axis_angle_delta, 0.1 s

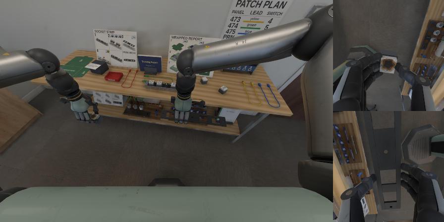R 478 -81 903, -2 -4 -100, -99 17 1, 53, tips 0 -36 145, 23 34 146, 0 34 147, -23 34 147. L 477 396 900, 0 -1 -100, 99 -14 0, 30, tips 0 23 144, 23 -23 146, 0 -24 146, -23 -19 146. Base. Head 0 52. Camera 130 2 1393, 61 0 -79, 0 -100 0

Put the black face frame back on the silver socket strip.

right position: 0.0 0.0 1.5; rotation: -0.99 0.10 -0.06 0.1; gripper: 3.8; thumb: 0.0 1.4 -0.3; index: 0.0 -1.0 -0.2; middle: 0.0 -0.8 -0.1; ring: 0.0 -0.9 -0.2
left position: 0.0 0.0 1.5; gripper: 1.5; thumb: 0.0 -1.4 -0.5; index: 0.0 1.0 -0.3; middle: 0.0 1.3 -0.4; ring: 0.0 0.0 0.0
base: 0.0 0.0 0.0
